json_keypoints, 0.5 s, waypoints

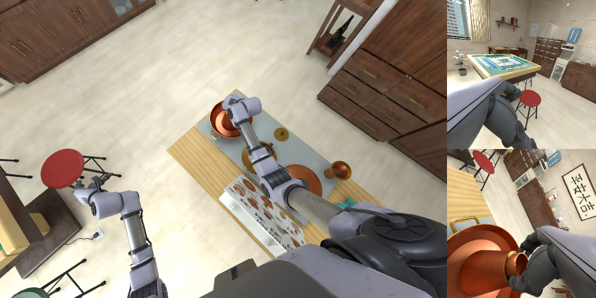R 621 -247 179, 24 -29 -93, 78 63 0, 43, tips 15 18 124, 23 76 125, 5 76 126, -11 40 63, -27 38 57. L 507 427 255, 69 -2 -72, -6 -100 -3, 96, tips 15 12 123, 26 -105 124, 5 -106 125, -16 -106 122, -40 -102 103. Base. Camera 208 -21 954, 29 -12 -95, -40 -92 0
{"right": {"points": [593.1, -212.6, 290.4, 596.9, -267.1, 178.9, 645.9, -227.2, 179.0], "thumb": [15.3, 17.9, 124.3], "index": [23.1, 76.4, 125.4], "middle": [5.0, 75.8, 125.6], "ring": [-11.3, 39.8, 62.7], "little": [-27.1, 37.7, 56.8]}, "left": {"points": [423.9, 429.8, 341.5, 503.3, 369.4, 253.1, 510.3, 485.2, 256.5], "thumb": [15.0, 12.0, 123.1], "index": [25.9, -105.4, 124.4], "middle": [5.0, -106.2, 125.3], "ring": [-16.1, -106.4, 121.7], "little": [-39.7, -102.0, 103.2]}, "base": [0.0, 0.0, 0.000]}

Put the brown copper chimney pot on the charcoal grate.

{"right": {"points": [544.1, -229.7, 364.1, 565.9, -276.2, 253.0, 595.2, -238.0, 253.2], "thumb": [16.6, 51.4, 113.6], "index": [22.1, 57.2, 121.3], "middle": [5.0, 55.6, 118.6], "ring": [-11.4, 39.8, 58.7], "little": [-27.2, 38.3, 53.1]}, "left": {"points": [424.1, 429.6, 341.6, 503.6, 369.2, 253.4, 510.6, 484.9, 256.7]}, "base": [0.1, -0.1, 0.000]}
